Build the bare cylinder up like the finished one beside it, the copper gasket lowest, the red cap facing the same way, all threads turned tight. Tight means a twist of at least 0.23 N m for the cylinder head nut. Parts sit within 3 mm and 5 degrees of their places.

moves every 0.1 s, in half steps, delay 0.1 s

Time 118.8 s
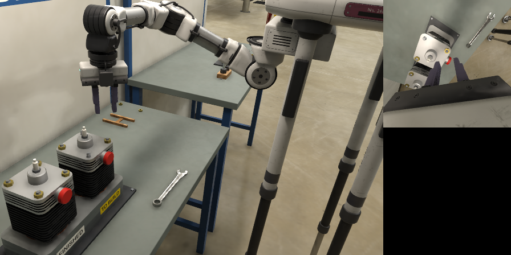C529 R451597446501600500593500536032e486550528

hold
R498502502
R489506509500500502500
R474514524500500504500
R456524545500498506500
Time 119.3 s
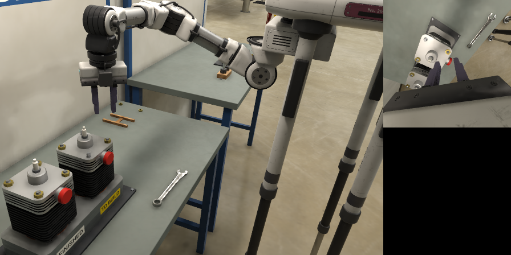C529 R449599448499600500593501537032e486551530

R441534568500498506500
R427544589499496510500
R415552610501494512500
R412560632503492514500
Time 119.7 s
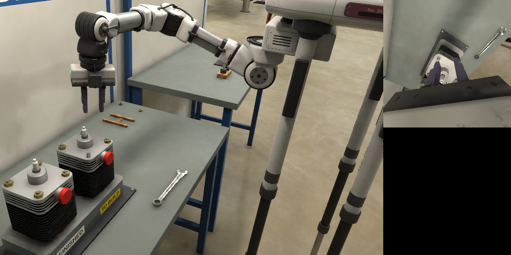C529 R435607465493600499592507539032e487555542

R410566654505492514500
R416572676509490517500e528538602
R425574693511486517500e536544607
R440578706513484517500e548546610
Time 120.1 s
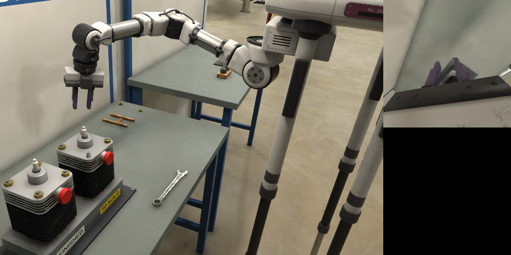C529 R417622501482598504587515547032e492563562

R455578717515484517500e558546609
R475578721517482515500e568546605
R495576718519482513500e579544600
R514574710521482510500e585542591
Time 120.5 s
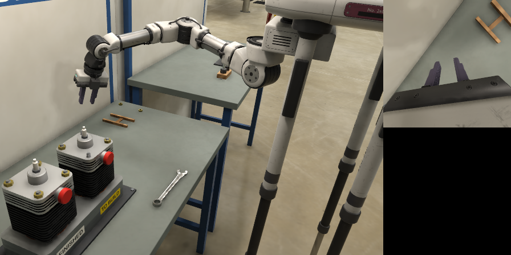C529 R411636541472595511580517557032e502570579

R527570699521480508500e590540581
R540564684522480506500e591542571
R550560666522482506500e590540561
R555554645522482504500e583534548
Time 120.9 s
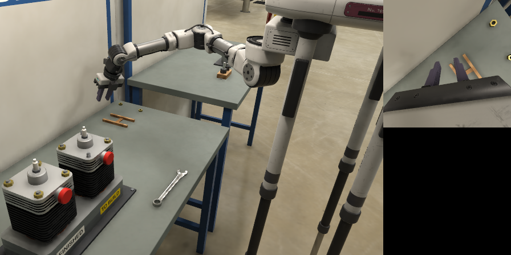C529 R419652585464591521569511571032e524581600

R555548625518484501500e581534540
R552540602516486501500e572530532
R546532580514488501500e558520524
R538526559510490501500e547514516
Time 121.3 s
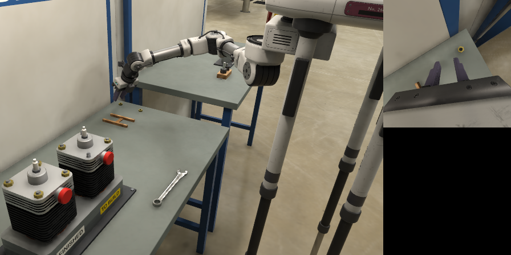C529 R430661608460587528561502579032e539587606

R527516542506494498500
R516508523504498498500
R505502508502500500500
hold
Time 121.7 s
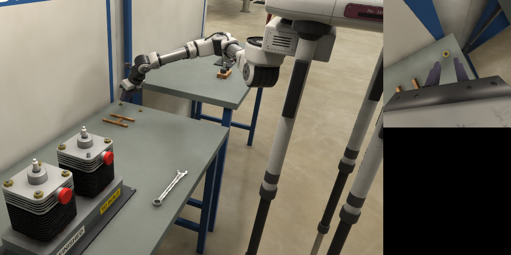C529 R434663614460587530559499581032e543588608

hold
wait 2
R487508507
R475516514
R468522520
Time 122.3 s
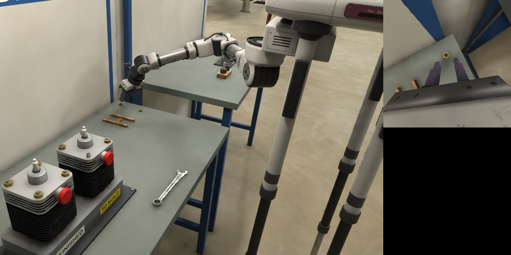C529 R431665615460587530559500581032e541589607

R470522520
R481522513
R492520505502498500500
R498516502
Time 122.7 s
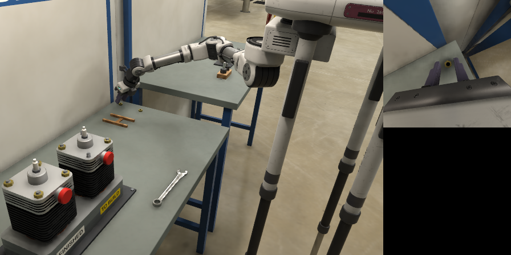C529 R427669617460587530559499581032e537593605

R500514500
R500508500
hold
hold
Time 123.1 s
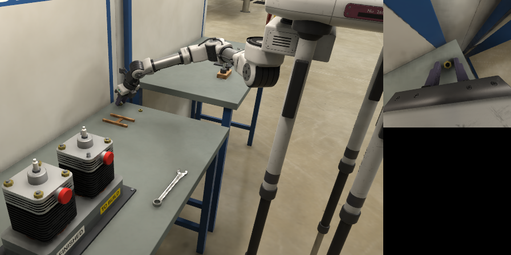C529 R427671618460587530558499581032e537594605

hold
R500500500500500500468
hold
hold
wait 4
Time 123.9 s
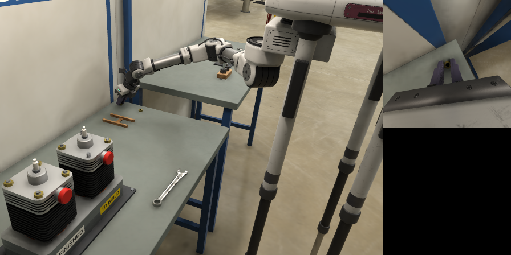C529 R427671618460587530558499581016e537594605

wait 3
R503478490
R504458476
R510448445500498500500
R516454415
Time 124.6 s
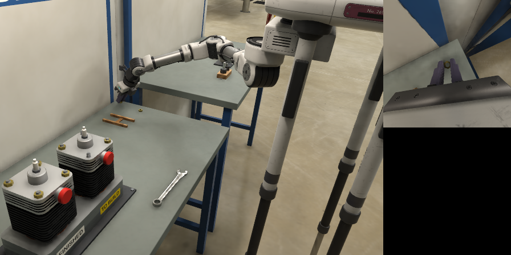C529 R428664612459586530558499581016e538590606

R520458397500496500500
R520458395500496500500
R520458393498496500500
R520458393498496500500
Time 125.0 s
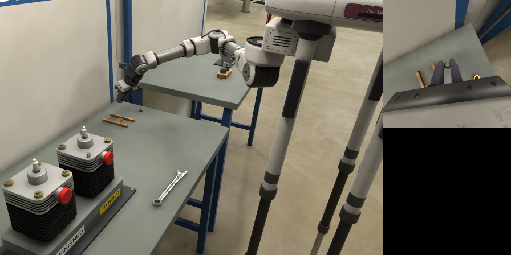C529 R432656591458586529556499583016e538584606

R518458393500494498500
R520460395500494498500
R520460395
R520460393500496500500
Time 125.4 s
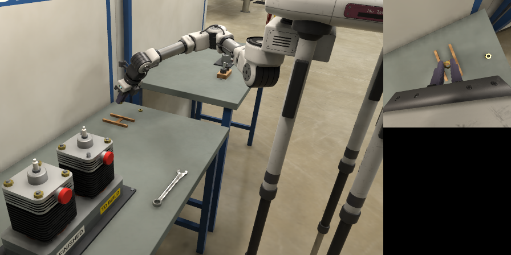C529 R436647569458586528553499585016e533579604

R518458393500496500500
R520460393500496500500
R520458395500496500500
R520458395500496500500e447470464
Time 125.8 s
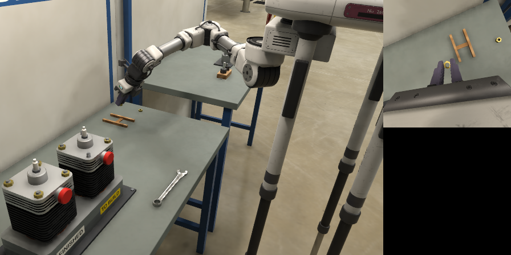C529 R440639549457586527551499586016e527575600

R520458395498496498500
R520458393498496498500
R520460393500496500500
R520460393500494500500
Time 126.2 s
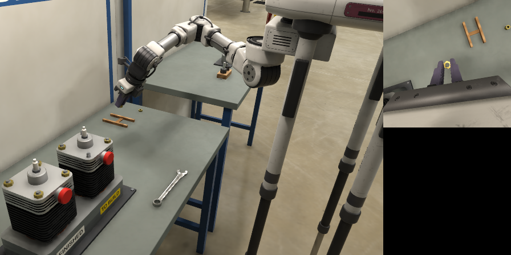C529 R444629524456586525548499588016e512569589

R520458395
R520460395500496500500
R518460393500496500500
R516462393500496500500
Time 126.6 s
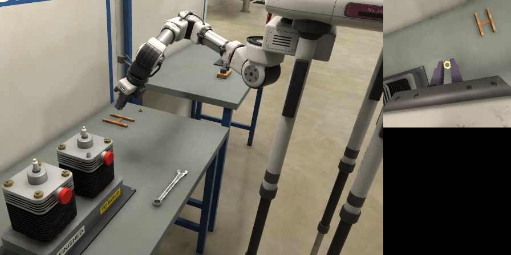C529 R449621502455586524545499589016e500564575

R512464391500496500500
R508466390500494500500
R503470388
R499474388500496500500
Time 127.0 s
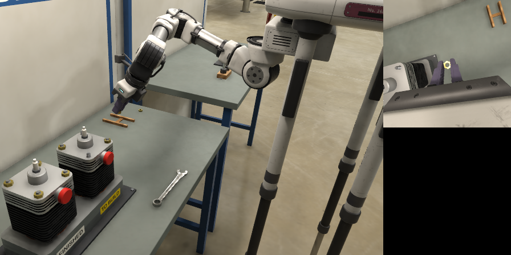C529 R450614479455586522542499591016e489560555

R493480387500494500500
R487486387
R483490386498496500500
R478492388498496502500
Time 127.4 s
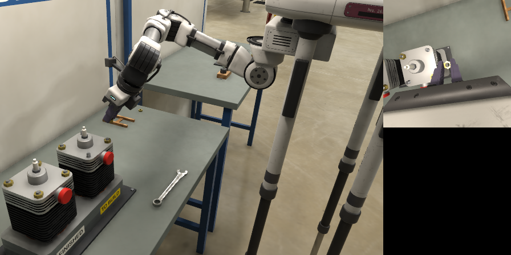C529 R448610455455587521540499592016e483559533

R476494390500494502500
R474496396
R477498410500496500500
R481502428
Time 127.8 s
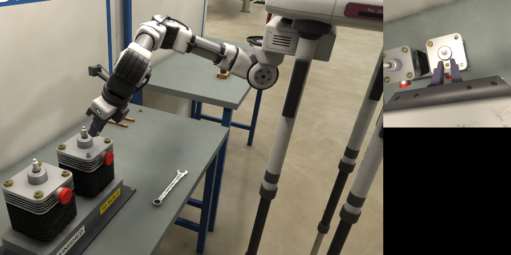C529 R444609434454587520537498593016e483560512

R488506453498496502500
R492510473
R497508490
hold
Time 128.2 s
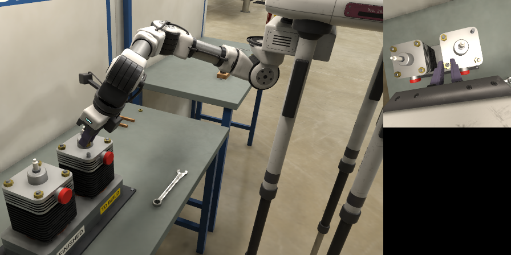C529 R442611427453587518536499593016e483562505

R500500500
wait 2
R500504500
R500510500502500500500
R502512502
R502512502
